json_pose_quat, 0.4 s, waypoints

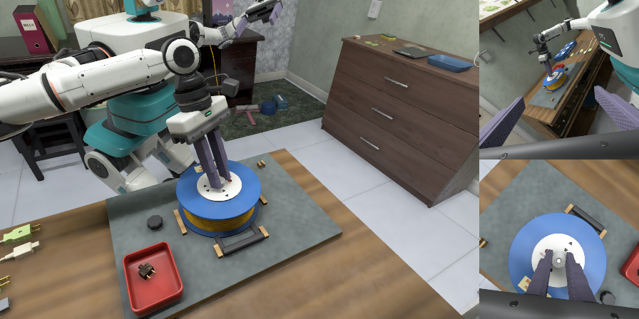R 483 -316 887, 33 -5 -94, -16 -99 0, 24. L 323 271 1068, 12 -96 -26, -91 0 -42, 128. Base. Camera 676 -695 1282, -29 73 -62, 92 40 4
{"right": {"position": [0.483, -0.316, 0.887], "rotation": [0.014, 0.982, -0.081, 0.167], "gripper": 0.024}, "left": {"position": [0.323, 0.271, 1.068], "rotation": [0.291, 0.462, -0.644, 0.536], "gripper": 0.128}, "base": [0.000, 0.000, 0.000]}

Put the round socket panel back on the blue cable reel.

{"right": {"position": [0.483, -0.316, 0.882], "rotation": [0.014, 0.982, -0.086, 0.168], "gripper": 0.042}}
